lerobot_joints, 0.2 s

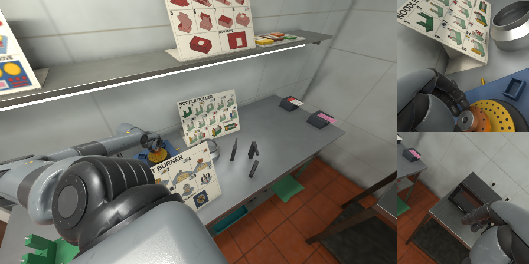R joints 46 99 -13 100 -86 83 -159, 511 -330 586, 0 0 -100, 100 0 0, 96, tips 17 -13 122, 29 106 123, 6 107 125, -18 107 121. L joints -54 53 25 100 68 -30 -3, 231 669 118, -1 0 -100, -92 -38 1, 33, tips 16 -22 123, 26 -71 124, 6 -71 124, -13 -40 67. Torso joints 857. Base. Head 54 43. Camera 98 68 767, 43 60 -68, 81 -58 0
{"right_j1.pos": 45.7, "right_j2.pos": 98.9, "right_j3.pos": -13.3, "right_j4.pos": 99.9, "right_j5.pos": -85.7, "right_j6.pos": 83.2, "right_j7.pos": -159.1, "right_grip.pos": 100, "right_thumb_x.pos": 16.8, "right_thumb_y.pos": -12.7, "right_thumb_z.pos": 121.9, "right_index_x.pos": 29.1, "right_index_y.pos": 106.0, "right_index_z.pos": 123.5, "right_middle_x.pos": 5.6, "right_middle_y.pos": 107.0, "right_middle_z.pos": 124.6, "right_ring_x.pos": -18.0, "right_ring_y.pos": 106.8, "right_ring_z.pos": 121.1, "left_j1.pos": -53.5, "left_j2.pos": 52.7, "left_j3.pos": 25.3, "left_j4.pos": 99.8, "left_j5.pos": 68.4, "left_j6.pos": -30.5, "left_j7.pos": -3.0, "left_grip.pos": 35, "left_thumb_x.pos": 16.5, "left_thumb_y.pos": -21.5, "left_thumb_z.pos": 123.0, "left_index_x.pos": 25.8, "left_index_y.pos": -71.5, "left_index_z.pos": 124.5, "left_middle_x.pos": 5.6, "left_middle_y.pos": -71.4, "left_middle_z.pos": 124.5, "left_ring_x.pos": -13.1, "left_ring_y.pos": -40.0, "left_ring_z.pos": 66.7, "t1.pos": 856.7, "forward.pos": 0.0, "left.pos": 0.0, "turn_left.pos": 0.0, "pan.pos": 54.5, "tilt.pos": 42.9}

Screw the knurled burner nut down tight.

{"right_j1.pos": 46.1, "right_j2.pos": 98.6, "right_j3.pos": -13.4, "right_j4.pos": 99.8, "right_j5.pos": -85.9, "right_j6.pos": 83.4, "right_j7.pos": -159.1, "right_grip.pos": 100, "right_thumb_x.pos": 16.8, "right_thumb_y.pos": -12.7, "right_thumb_z.pos": 121.9, "right_index_x.pos": 29.1, "right_index_y.pos": 105.9, "right_index_z.pos": 123.5, "right_middle_x.pos": 5.6, "right_middle_y.pos": 107.0, "right_middle_z.pos": 124.6, "right_ring_x.pos": -18.0, "right_ring_y.pos": 106.8, "right_ring_z.pos": 121.1, "left_j1.pos": -52.9, "left_j2.pos": 51.1, "left_j3.pos": 25.1, "left_j4.pos": 100.6, "left_j5.pos": 63.0, "left_j6.pos": -31.0, "left_j7.pos": 1.9, "left_grip.pos": 35, "left_thumb_x.pos": 16.6, "left_thumb_y.pos": -21.4, "left_thumb_z.pos": 123.1, "left_index_x.pos": 25.9, "left_index_y.pos": -71.3, "left_index_z.pos": 124.4, "left_middle_x.pos": 5.6, "left_middle_y.pos": -72.0, "left_middle_z.pos": 124.5, "left_ring_x.pos": -13.1, "left_ring_y.pos": -40.0, "left_ring_z.pos": 66.8, "t1.pos": 856.5, "forward.pos": 0.0, "left.pos": 0.0, "turn_left.pos": 0.0, "pan.pos": 54.5, "tilt.pos": 42.9}
